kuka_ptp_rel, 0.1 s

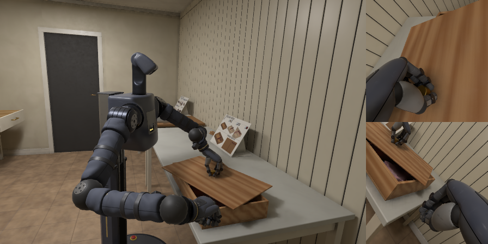R joints -1 54 16 89 110 -79 -71, 458 -406 132, 20 35 -91, 45 80 41, 0, tips 15 42 124, 21 51 126, 4 49 125, -12 51 121, -28 53 109. L joints 57 21 -78 119 24 -101 81, 454 7 113, 0 1 -100, -100 2 0, 8, tips 19 -34 124, 21 -54 124, 2 -61 125, -13 -55 122, -28 -55 109. Torso joints 713. Base. Camera 500 -1053 605, -19 96 -21, 98 21 4

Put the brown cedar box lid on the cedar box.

L: GRIP(14.7)
L: SET_thumb({thumb_x 0.4, thumb_y 1.7, thumb_z -0.1})
L: SET_index({index_x -0.9, index_y -2.0, index_z 0.0})
L: SET_middle({middle_x -0.1, middle_y -1.8, middle_z 0.0})
L: SET_ring({ring_x 0.1, ring_y -2.7, ring_z 0.3})
L: SET_little({little_x 0.0, little_y -1.9, little_z 0.0})
